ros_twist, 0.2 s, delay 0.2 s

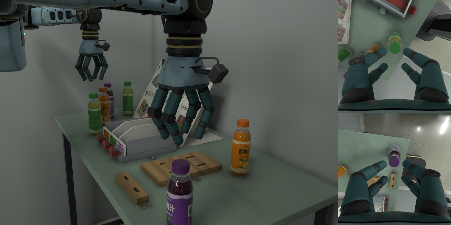R 332 -424 225, 0 0 -100, -99 -13 0, 30, tips 18 -23 131, 19 23 131, -19 23 131, -19 -23 131. L 363 242 226, 0 0 -100, -91 -41 0, 30, tips 19 23 131, 19 -23 131, -19 -23 131, -19 23 131. Base. Camera 63 -836 397, 49 83 -27, 86 -50 1

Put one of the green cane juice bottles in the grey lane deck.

right_twist: {linear: {x: 0.000, y: 0.000, z: 0.000}, angular: {x: 0.00, y: 0.00, z: 0.00}}
right_gripper: {position: 0.030}
right_thumb: {thumb_x: 0.000, thumb_y: 0.000, thumb_z: 0.000}
right_index: {index_x: 0.000, index_y: 0.000, index_z: 0.000}
right_middle: {middle_x: 0.000, middle_y: 0.000, middle_z: 0.000}
right_ring: {ring_x: 0.000, ring_y: 0.000, ring_z: 0.000}
left_twist: {linear: {x: -0.003, y: 0.001, z: -0.155}, angular: {x: 0.00, y: 0.00, z: 0.00}}
left_gripper: {position: 0.029}
left_thumb: {thumb_x: 0.000, thumb_y: 0.000, thumb_z: 0.000}
left_index: {index_x: 0.000, index_y: 0.007, index_z: 0.000}
left_middle: {middle_x: 0.000, middle_y: 0.007, middle_z: 0.000}
left_ring: {ring_x: 0.000, ring_y: -0.007, ring_z: 0.000}
cmd_vel: {linear: {x: 0.000, y: 0.000}, angular: {z: 0.00}}
